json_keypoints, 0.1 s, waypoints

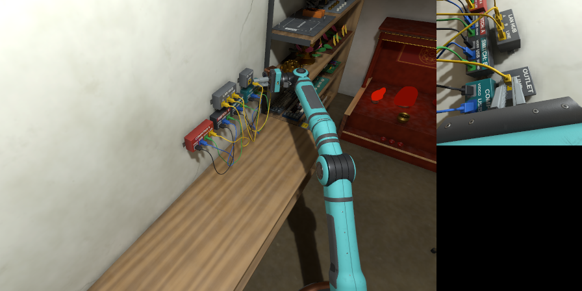R 902 -524 355, 68 73 0, 1 0 100, 12. Camera 213 449 1037, 52 -51 -68, -73 -68 -6
{"arm": {"points": [820.5, -611.7, 355.4, 901.8, -523.5, 339.1, 902.0, -523.6, 370.9]}}

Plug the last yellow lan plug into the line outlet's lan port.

{"arm": {"points": [827.0, -611.2, 355.4, 908.9, -523.5, 345.2, 909.0, -523.5, 365.2]}}
